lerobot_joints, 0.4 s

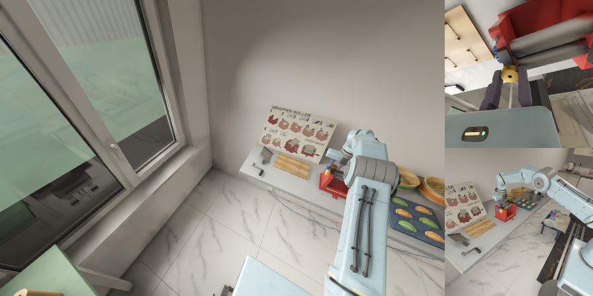R joints 0 64 -13 46 -12 84 153, 757 -51 145, 0 0 -100, -12 -99 0, 27. Torso joints 576. Base. Camera 12 226 750, 64 37 -67, 50 -87 0
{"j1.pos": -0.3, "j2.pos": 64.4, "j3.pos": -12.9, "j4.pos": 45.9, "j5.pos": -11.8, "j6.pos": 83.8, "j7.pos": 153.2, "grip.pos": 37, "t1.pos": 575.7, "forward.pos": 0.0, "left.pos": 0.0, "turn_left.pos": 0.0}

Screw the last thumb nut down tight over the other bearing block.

{"j1.pos": -0.6, "j2.pos": 64.4, "j3.pos": -13.8, "j4.pos": 45.9, "j5.pos": -11.0, "j6.pos": 84.0, "j7.pos": 156.8, "grip.pos": 0, "t1.pos": 575.8, "forward.pos": 0.0, "left.pos": -0.1, "turn_left.pos": 0.0}
